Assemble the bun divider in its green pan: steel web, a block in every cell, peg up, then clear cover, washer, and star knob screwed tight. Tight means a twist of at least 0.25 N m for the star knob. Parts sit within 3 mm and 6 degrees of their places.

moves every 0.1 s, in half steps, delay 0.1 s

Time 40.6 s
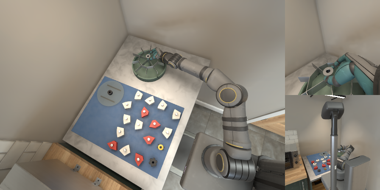C568 R497681385422562507511501599013t513521604i512557605m505538552e578630296

hold
R500494500
R500492500
R500490500
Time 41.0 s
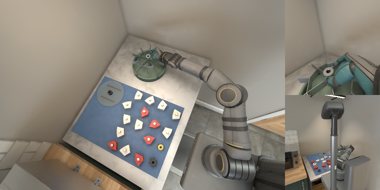C568 R497681385422562507511501599013t512522604i512557605m505538552e578630296

R498488499
hold
R501490498
hold
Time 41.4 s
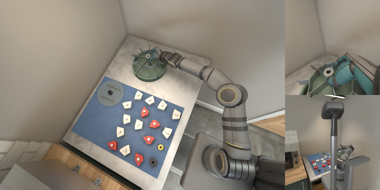C568 R497680385422562507511502599013t511522604i512557605m505538552e578629296

Rt505518495i503483495
hold
hold
R501498498499504504500
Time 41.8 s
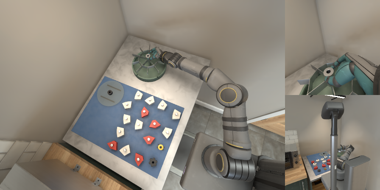C568 R497680385422562507511501599013t511522604i512558605m505538552e578629296

R501504498496512507500
R501508498495514509500
R500510500498512508500
R502510501
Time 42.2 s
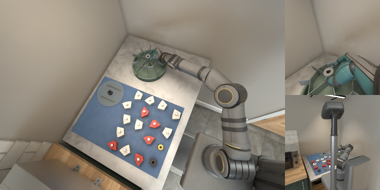C568 R497681385420559510516504599013t511522604i513558605m505538552e575627295

R503510499
R503510499
R501510498
R500510500
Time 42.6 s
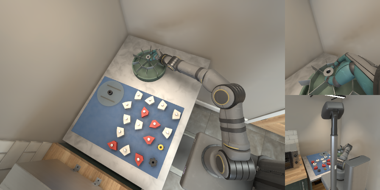C568 R497683385420558512517504598013t511522604i513558605m505538552e572626294

R501512498
R501512498
R501512498
R500510500
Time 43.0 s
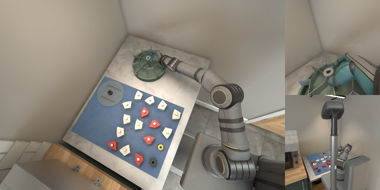C568 R497686385420558512518504598013t511522604i513558605m505538552e571627294

R500510500
R500510500
R500512500
Rt506518495
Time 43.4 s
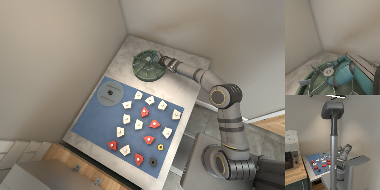C568 R497688385420558512518504598013t511522604i513557605m505538552e571628295

hold
hold
hold
R499498497
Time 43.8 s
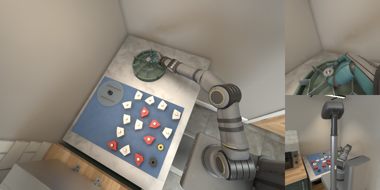C568 R497689386420558512518504598013t512522604i513557605m505538552e570628295

R501502498501502504500
R501506498
R501510498
R500512500
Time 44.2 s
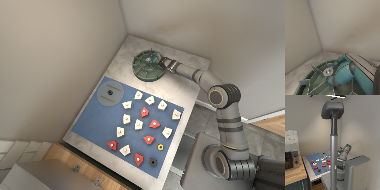C568 R497690385419557513518504598013t512522604i513557605m505538552e569628295

R500512500
R500512500
R501510498
R501510498
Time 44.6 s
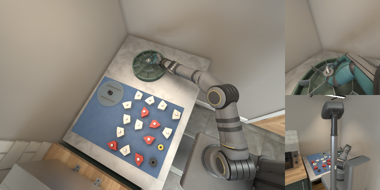C568 R497693385419557513518504598013t512522604i513557605m505538552e569629295

R500512500
R500512500
R500512500
R501512498
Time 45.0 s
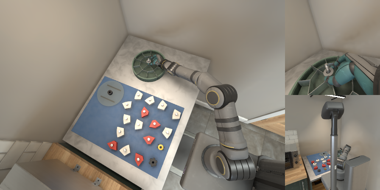C568 R497695385419557513518504598013t512522604i513557605m505538552e568631295

R501510498
R501500498t499516495i502484495
R498500499498500499500
hold
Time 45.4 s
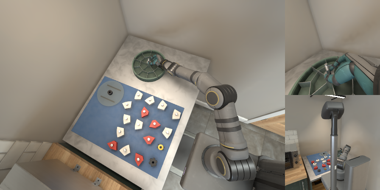C568 R497695386418556513518504598007t515526604i514552604m505538552e567631296

hold
R501504498
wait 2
R500506500
R500508500499498502500
hold
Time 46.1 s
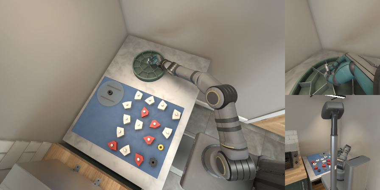C568 R497695386418556513518504598007t514526604i513553605m505538552e568631296

hold
R500508500498500499500
hold
hold
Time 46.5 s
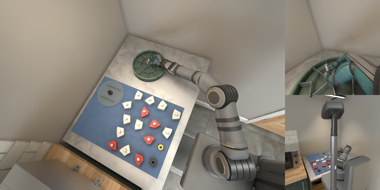C568 R497695386418555512518504598007t514526604i513553605m505538552e569632296

R498506499
Rt500510497i501491497m500500502
Rt499496500i500504500m500499506
R498500499t499486501i499514501
R498476499t499483500i499517501m500499507
R497450495t499483500i500516500
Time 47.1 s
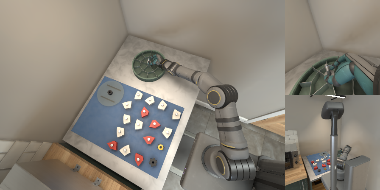C568 R497695386418555512518504598017t513519605i513560605m505537558e569632296

R487426470499494497500t500492500i500506500m500500504
R474424439500486494500t500499500i500501500
R460442411500474487500i500498500
R453468394499466483500t500506500i500497500
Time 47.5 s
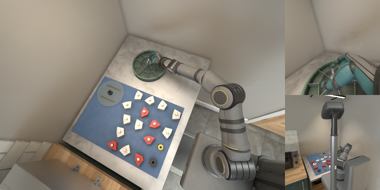C568 R495684380418557509514504599032t513509605i513570605m505536562e571625293

R448490388500460481500t500506500i500492500
R448498388501456479500i500495500
R450500391502454480500t500504500i500495500
R449502393503454478500t500504500i500495500
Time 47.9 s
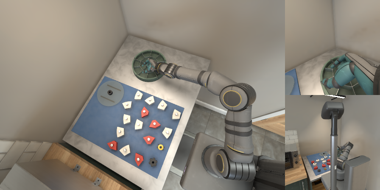C568 R487682362425566492493504600023t513514605i513564605m505536562e576618290

R451502393505454478500t500504500e530522512
R449504393507454479500t500502500i500498500e520522511
R451502393508454482500t500508498i501492498m500500499e511520510
R449502393508454482500t500502500i500497500m499500500e498514508
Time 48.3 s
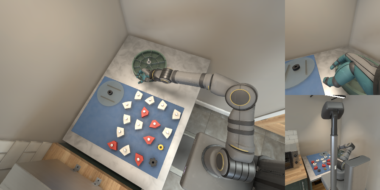C568 R479683344438575477468503595017t513518605i513559605m505536562e580621292

R449502393510454482500i500501500
R449504393510454482500
R449504393512454483500t500499500
R450504391512454483500
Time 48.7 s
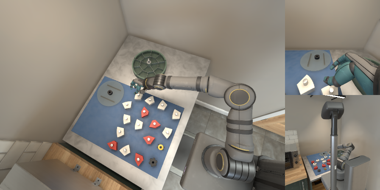C568 R472684326453582467445502584015t513520605i513558605m505536562e579622292

R450504391514456483500
R450504391515456486500e460504500
R450504391517456487500
R450504391516456489500
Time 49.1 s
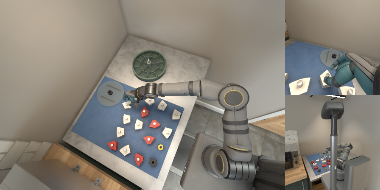C568 R464685308469588464426502567015t513520604i513559605m505536562e573621292

R450502391518456489500
R450504389518456489500
R452504390520456490500e441506489
R450504389520456492500
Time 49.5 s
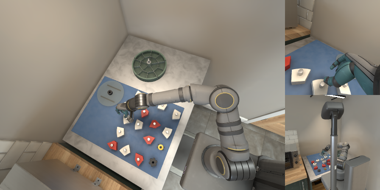C568 R456686290484593468412501547015t513520604i513559605m505536562e565621291

R451504387521456494500
R450504384520456496500
R448506378518460497500
R448508376515466499500e425506465
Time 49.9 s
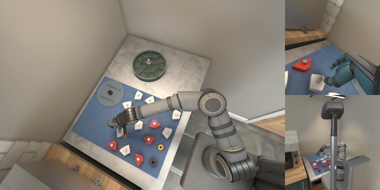C568 R448687272494597477403500524015t513520604i513559605m505536562e554622288

R455516388511476499500
R464520412
R478524446
R490520473
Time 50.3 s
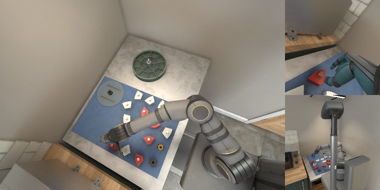C568 R441689254498598482401500511015t513520604i513559605m505536562e543623282

R496518492500500500500
R500514500
R499510502
R500506500
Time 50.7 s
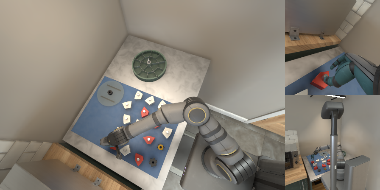C568 R440692252498598482401500511015t513520604i513559605m505536562e540624280

hold
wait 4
R501500503
hold
R503500505
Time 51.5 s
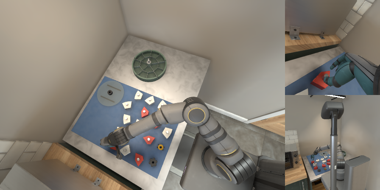C568 R440693252498598482401500511015t513520604i513559605m505536562e540624280

R501500503
hold
hold
R501516503
R503530503t500503500i500498500m501500500
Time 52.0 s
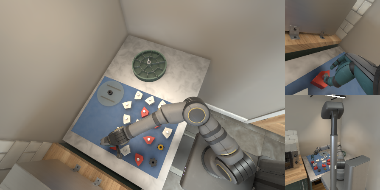C568 R440693253498598482401500511015t513520604i513559605m505536562e540624280

R503538503t500505500i500496500
R502534501
R502522501t500504500i500496500
Rt500504500i500496500
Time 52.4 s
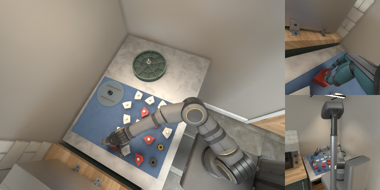C568 R440698253498598482401500511010t513524604i513556605m505536562e539625280

Ri500496500
Rt500504500i500496500
Rt500504500
Rt500501500i500498500
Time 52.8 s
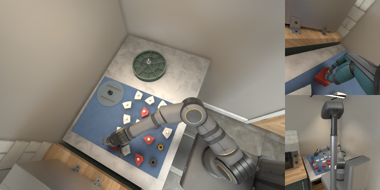C568 R441700253498598482401500511004t513528605i513552606m506536562e539626280

Rt500504498i501495498m500500499
Rt500505498i501494498m500500497
R499486502t500507498i501493498e505502504
R499460502m500500497e511494504
R498438520500506500500m500500497e518484504
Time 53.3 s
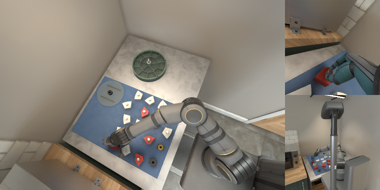C568 R441700253498598482401500511004t513528604i513551605m506537560e539626280

R496430551500520500500e520476502
R492440582500532500500m500500497
R490458600500542500500
R488476606500546500500
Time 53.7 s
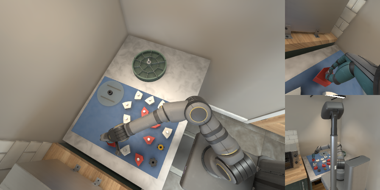C568 R440690259497598482402500519003t513528604i513551605m506537557e542623281

R488488608500548500500
R489494610500550500500
R489496610500550500500e489508496
R489496610500550500500
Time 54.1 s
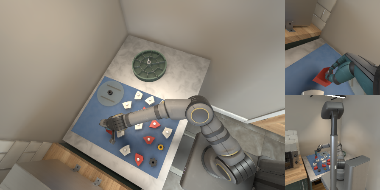C568 R438687277492598483410501544003t513528604i513551605m506537556e542621280

R489498610500550500500
R487498609502548501500
R487498611502548501500
R488496606502540501500
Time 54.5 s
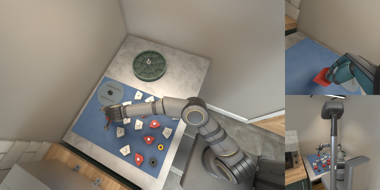C568 R436687295488598486426501568003t513528604i513551605m506537556e539624279

R490496594500528500500
R493498567
R496498539
R499500516502502501500
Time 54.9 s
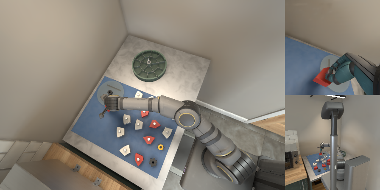C568 R434686310486598488440501580003t513528604i513551605m506537556e534630278

R501498504
Rt502506498m500501499
hold
hold
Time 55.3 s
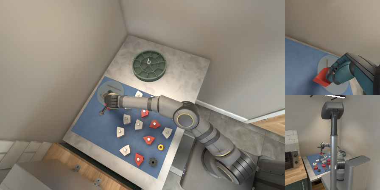C568 R433686312486598489441501580004t513528604i513551605m506537555e533631278

B499495500
B497485500
B495474500
B493463500
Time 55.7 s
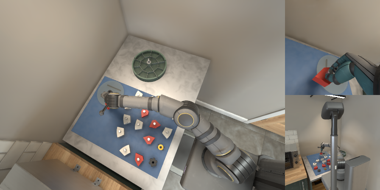C568 R434686314486598489441500580004t514528604i513551605m506538555e535631280

B492454500
B490446500
B489440500
B488434500
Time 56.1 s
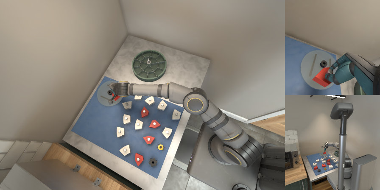C568 R445686329486598489441500580004t514528604i513551605m506538555e546631295

B487431500
B487430500
B487431500
B488434500
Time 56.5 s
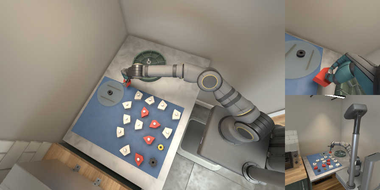C568 R463686352485598489441500580004t514528604i513551605m506538555e562631317

B488438500
B490444500
B491452500
B493461500
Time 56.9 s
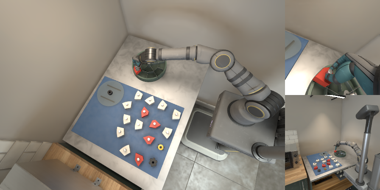C568 R478686373485598489441500580004t514528604i513551605m506538555e578631339

Rt500506499 B494471500
B497482500
hold
hold
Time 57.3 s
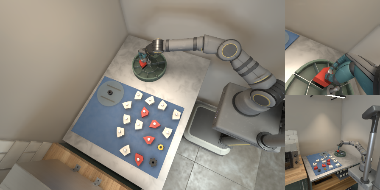C568 R486686384485598489441501580004t513528604i513551605m506538555e586631349

hold
hold
hold
hold
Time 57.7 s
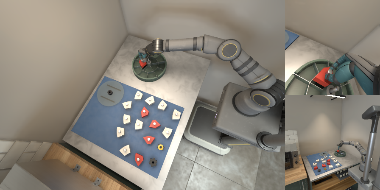C568 R486686384485598489441500580004t513528605i513551605m506538555e586631349

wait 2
R501500503
R501506503
R501512503
R501514503
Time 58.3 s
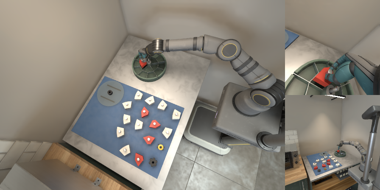C568 R486687384485598489441500580004t513528605i513551605m506538555e586631349

R500512500
R500510500
hold
hold
